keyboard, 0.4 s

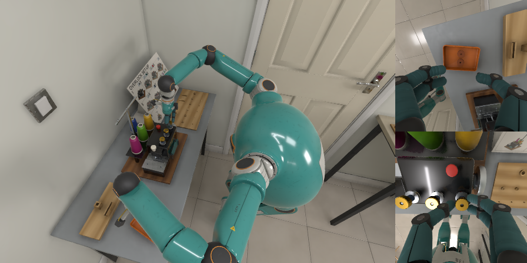R -114 732 704, 0 100 0, 16 0 99, 21, tips 0 -20 146, 12 19 146, -12 19 147. L -176 748 250, -1 100 0, -87 0 50, 50, tips 0 34 131, 12 -33 132, -12 -33 132. Base. Camera 918, 3 75 66, 100 -4 0

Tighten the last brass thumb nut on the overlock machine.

R> d2 q45 l1 z7 thumb 0 -2 -1 index 0 1 0 middle 0 1 0 L> x1
